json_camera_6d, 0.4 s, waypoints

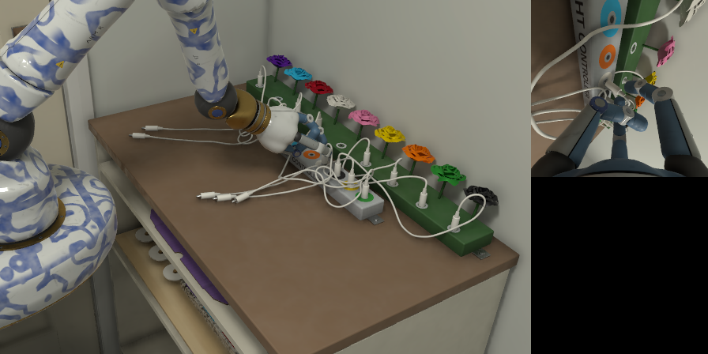R 105 -56 1302, 76 32 56, 61 -65 -45, 26, tips 0 28 102, 15 8 146, -15 9 146. Base. Camera 1585, 4 -83 -55
{"arm": {"position": [0.105, -0.056, 1.302], "rotation": [-0.221, -0.685, 0.694, 0.611, -0.652, -0.449], "gripper": 0.026, "thumb": [0.000, 0.028, 0.102], "index": [0.015, 0.008, 0.146], "middle": [-0.015, 0.009, 0.146]}, "base": [0.000, 0.000, 0.000]}

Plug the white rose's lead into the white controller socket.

{"arm": {"position": [0.104, -0.055, 1.299], "rotation": [-0.220, -0.685, 0.694, 0.611, -0.652, -0.450], "gripper": 0.026, "thumb": [0.000, 0.028, 0.102], "index": [0.015, 0.008, 0.146], "middle": [-0.015, 0.009, 0.146]}, "base": [0.000, 0.000, 0.000]}
